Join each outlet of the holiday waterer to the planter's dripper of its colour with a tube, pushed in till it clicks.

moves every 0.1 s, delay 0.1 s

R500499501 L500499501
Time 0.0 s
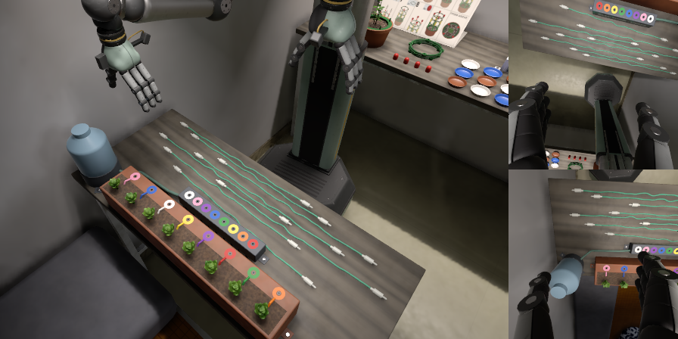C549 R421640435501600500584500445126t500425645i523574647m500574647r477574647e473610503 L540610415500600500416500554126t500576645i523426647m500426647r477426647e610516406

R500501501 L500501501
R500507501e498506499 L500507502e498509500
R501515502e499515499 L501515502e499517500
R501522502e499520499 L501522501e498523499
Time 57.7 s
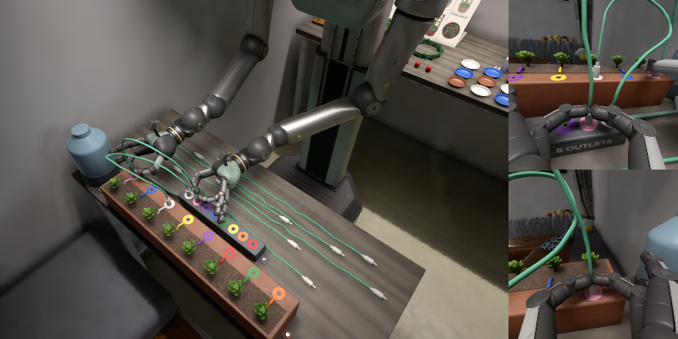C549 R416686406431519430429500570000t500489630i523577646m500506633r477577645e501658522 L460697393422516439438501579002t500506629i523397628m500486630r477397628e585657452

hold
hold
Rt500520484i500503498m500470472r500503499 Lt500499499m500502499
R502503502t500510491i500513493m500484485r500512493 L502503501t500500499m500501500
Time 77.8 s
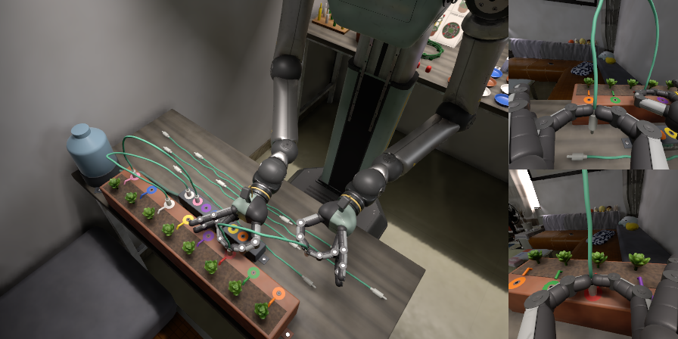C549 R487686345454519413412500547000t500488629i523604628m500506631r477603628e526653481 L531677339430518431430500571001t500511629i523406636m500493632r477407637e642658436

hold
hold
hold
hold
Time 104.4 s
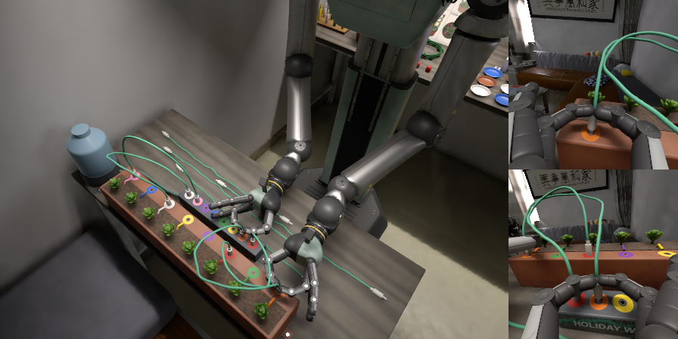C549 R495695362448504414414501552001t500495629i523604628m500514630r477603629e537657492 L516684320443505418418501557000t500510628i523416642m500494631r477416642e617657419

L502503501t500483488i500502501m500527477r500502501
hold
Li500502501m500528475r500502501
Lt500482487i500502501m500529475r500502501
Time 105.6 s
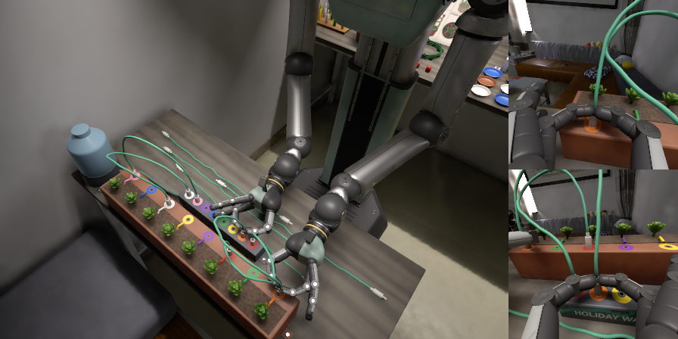C549 R496697363450514415414501551001t500495629i523604628m500514630r477603629e537657493 L516686321444516419418500557000t500510629i523422645m500494632r477421645e618657419

L505519504503500497500
R500515505 L504515503
R500508504 L503508502
R500504503e497501505 L503505502
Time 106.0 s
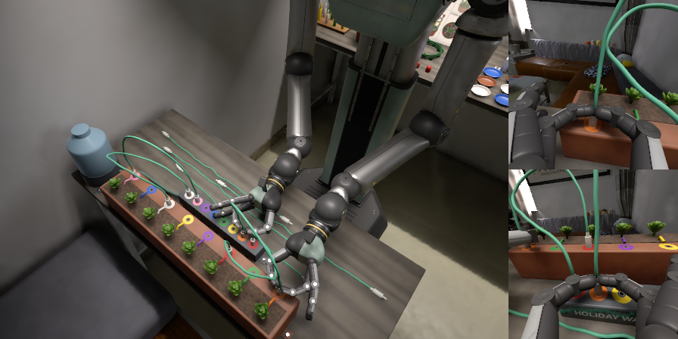C549 R496697363449514415414500551001t500495629i523604628m500514630r477603629e537657493 L516686321444517419418500557000t500510629i523422645m500494632r477421645e618657419

L503504502
hold
hold
hold
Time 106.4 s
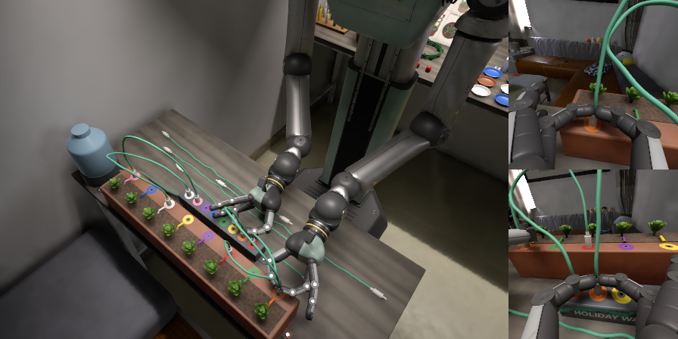C549 R496697363450516415414500551001t500495629i523604628m500514630r477603629e536658494 L516686321444519419418500557000t500510629i523422645m500494632r477421645e619657420

hold
hold
hold
Rt500500498i500499501m500495500r500500499 L502503502t500479484r500501500
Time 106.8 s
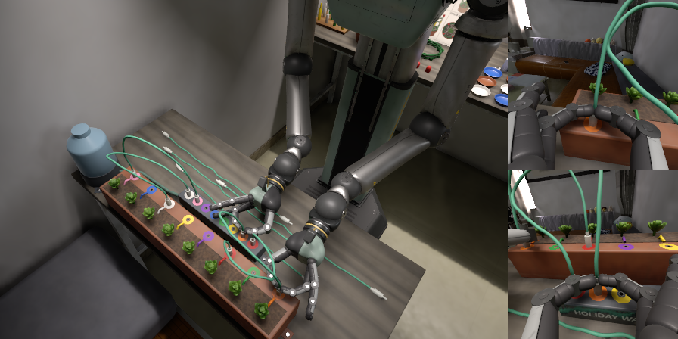C549 R496697363449516415414500551001t500495629i523604628m500514630r477603629e536657495 L516686321444519419418500557000t500510629i523422645m500494632r477421645e619657420

R501503503t500488500m500498500 Lt500483487i500497499m500527476r500497499
R501502503t500483499m500502500 L501501502t500494494i500486493m500511489r500487493
Rt500482499m500504500r500504497 L501500502t500505499i500482490m500494498r500484491
R502500502t500490500m500505500r500504496 L501499503t500508500i500480486m500489499r500487492
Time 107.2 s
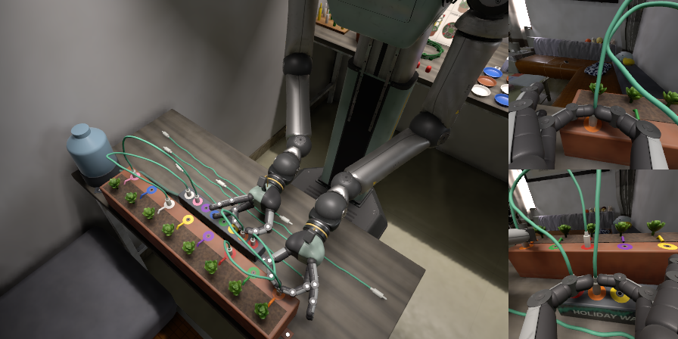C549 R496697363449517415414500551011t500485629i523603629m500514631r477599632e536658495 L516686321444519419418501557000t500511629i523414642m500493631r477415642e619657420

R503499503t500498500 L502498504t500509501i500487489m500488500r500487491
R504497506t500503501m500503500r500501499 L503496506t500508501m500492501r500490492
R505494508m500501500 L505494508t500503500m500497500
R506490511500500500500m500499500 L508490511
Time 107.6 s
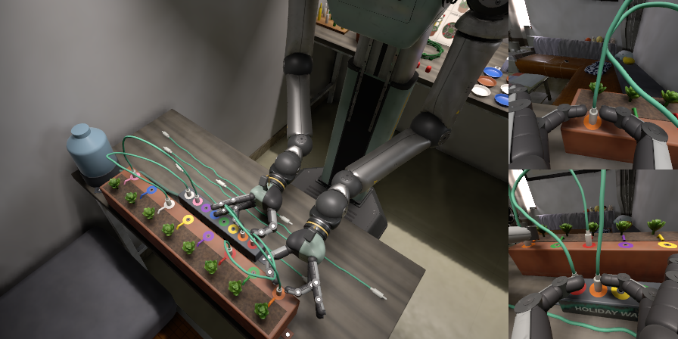C549 R497696364450517415414500551020t500480629i523603629m500518631r477603628e537658498 L517685322444520420418501557019t500519629i523402633m500483631r477400631e621658422

R506487514502500500500 L510487513500501498500t500499500m500501500
R503485517505500501500 L511488515500503494500
R499484519509500502500 L511489517499504491500e521500500
R494485520513499502500 L510493518500505488500
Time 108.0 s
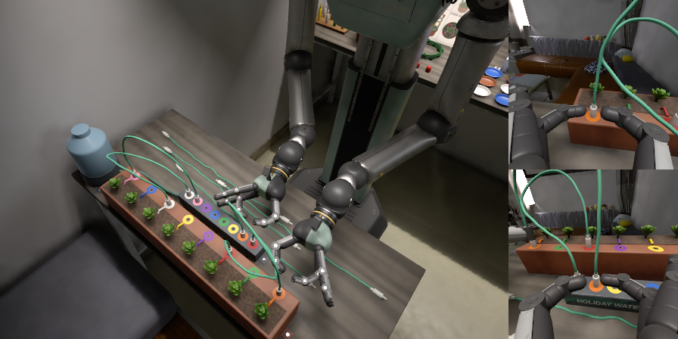C549 R499691371449521416414496551017t500482629i523603629m500517631r477603629e537659506 L521680328443523421420506559018t500519629i523402633m500483631r477398630e629658424

R490485521517499502500 L510497518500507484500
R486486523518499503500e487500512 L509498519500508482500
R486487523519500503500e486500508 L510499519500508482500
R486488522519500503500 L510499519500508483500
